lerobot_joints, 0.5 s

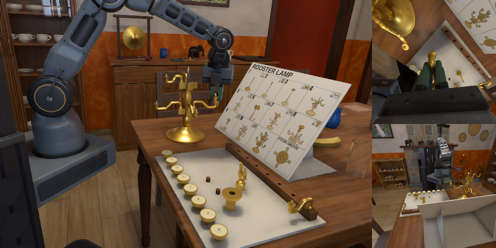R joints 47 25 90 8 61 -64, 421 -349 994, 15 3 -99, 23 -97 1, 11. Torso joints 454. Base. Camera -406 -669 1211, 83 44 -35, 48 -88 4
{"j1.pos": 46.7, "j2.pos": 24.9, "j3.pos": 89.6, "j4.pos": 8.2, "j5.pos": 61.0, "j6.pos": -64.0, "grip.pos": 12, "t1.pos": 453.9, "forward.pos": 0.0, "left.pos": 0.0, "turn_left.pos": 0.0}

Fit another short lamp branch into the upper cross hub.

{"j1.pos": 34.0, "j2.pos": 20.2, "j3.pos": 88.1, "j4.pos": 8.2, "j5.pos": 68.5, "j6.pos": -71.4, "grip.pos": 0, "t1.pos": 453.9, "forward.pos": 0.0, "left.pos": 0.0, "turn_left.pos": 0.0}
